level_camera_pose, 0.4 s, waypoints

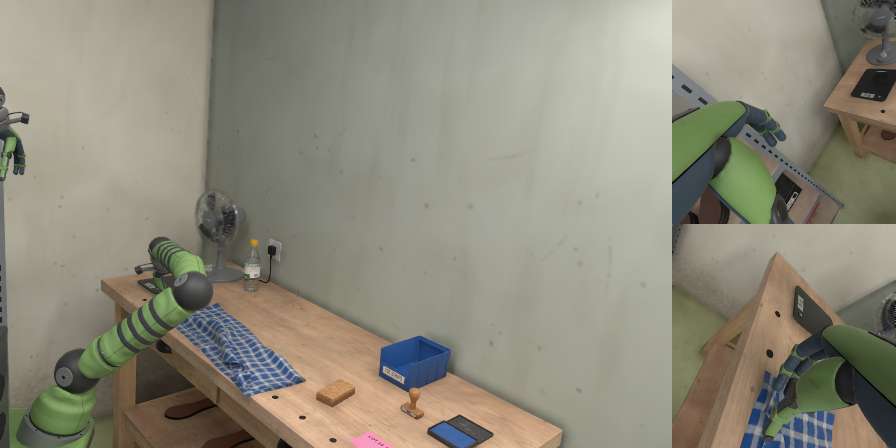R -513 738 1848, 26 96 12, -48 2 88, 35, tips 15 16 147, 23 66 143, 6 66 144. L -936 308 1658, 0 100 0, 19 0 -98, 118, tips 15 27 141, 23 -110 144, 6 -110 144. Camera 816, 2 21 98, 100 -10 0
R372685712526596512452502588035t500500500i500500500m500500500 L266577664500600500519500402118t500500500i500500500m500500500

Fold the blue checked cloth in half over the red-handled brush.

R380681712503600494461507592035m500499500
